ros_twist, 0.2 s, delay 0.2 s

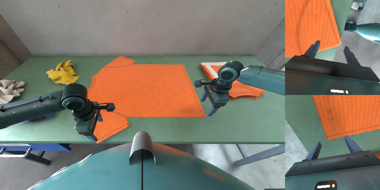R 435 -316 864, -1 0 -100, 100 -2 -1, 78. L 318 193 863, 0 0 -100, -100 1 0, 78. Base. Head 0 48. Camera 108 0 1312, 67 0 -74, 0 -100 0

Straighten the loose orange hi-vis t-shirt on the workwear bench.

right_twist: {linear: {x: 0.000, y: -0.005, z: -0.057}, angular: {x: 0.00, y: 0.01, z: -0.01}}
right_gripper: {position: 0.056}
left_twist: {linear: {x: 0.003, y: -0.003, z: -0.057}, angular: {x: 0.00, y: 0.00, z: 0.00}}
left_gripper: {position: 0.056}
cmd_vel: {linear: {x: 0.000, y: 0.000}, angular: {z: 0.00}}
head: {pan: 0.00, tilt: 0.00}
